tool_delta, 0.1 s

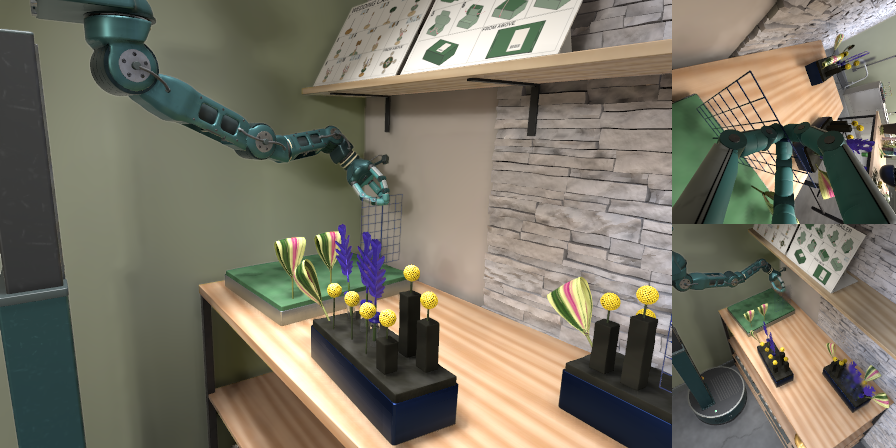R 137 202 1289, 53 58 -62, -46 -41 -78, 0, tips 0 -8 151, 5 3 151, -8 5 151. Base. Camera 489, 0 21 98, 100 -1 0

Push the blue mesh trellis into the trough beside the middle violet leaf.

R506503494500500500500t500509495i488494492m512493493 B500500500
